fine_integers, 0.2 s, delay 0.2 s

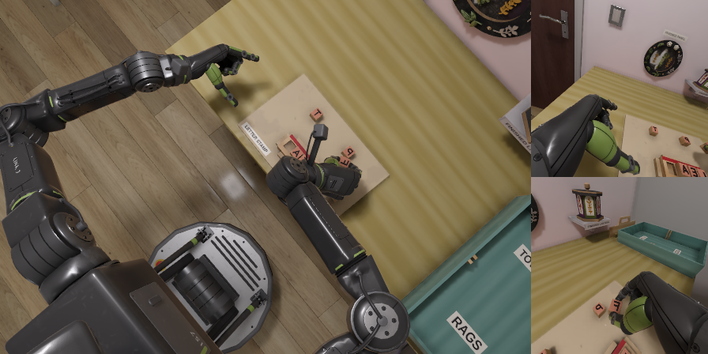R 559 12 96, 46 20 -86, 38 -92 0, 9, tips 16 29 124, 16 63 125, 7 45 63, -10 43 56, -22 42 51. L 509 307 140, 33 -72 -61, -91 -41 0, 72, tips 15 12 123, 15 -106 124, 7 -44 74, -10 -40 66, -22 -39 59. Base. Camera 319 19 988, 9 10 -99, 75 -66 0
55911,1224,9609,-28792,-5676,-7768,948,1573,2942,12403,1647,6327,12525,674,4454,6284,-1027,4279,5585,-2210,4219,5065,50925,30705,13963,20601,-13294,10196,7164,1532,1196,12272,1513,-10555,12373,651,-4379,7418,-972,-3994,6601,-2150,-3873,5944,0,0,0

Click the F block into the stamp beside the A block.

54380,4384,9518,-27088,-9653,-7252,0,1815,4849,11798,1857,4507,11878,675,4456,6275,-1062,4228,5568,-2170,4219,5053,50942,30709,13947,20603,-13289,10195,7151,1539,1168,12309,1524,-10510,12366,649,-4380,7429,-977,-3992,6610,-2156,-3928,5935,-8,12,-1
